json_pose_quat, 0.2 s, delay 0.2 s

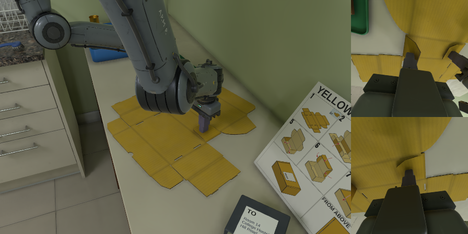R 414 -58 821, 0 0 -100, 2 -100 0, 0. L 410 119 861, 0 -17 -99, 2 -99 17, 0. Base. Camera -103 -579 1461, 47 62 -63, 79 -61 -1
{"right": {"position": [0.414, -0.058, 0.821], "rotation": [0.001, 1.000, 0.008, 0.001], "gripper": 0.000}, "left": {"position": [0.410, 0.119, 0.861], "rotation": [0.084, 0.996, 0.011, 0.002], "gripper": 0.000}, "base": [0.000, 0.000, 0.000]}

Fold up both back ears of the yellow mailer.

{"right": {"position": [0.411, -0.057, 0.814], "rotation": [-0.001, 1.000, 0.008, 0.001]}, "left": {"position": [0.409, 0.079, 0.824], "rotation": [0.002, 1.000, 0.009, 0.000], "gripper": 0.001}}
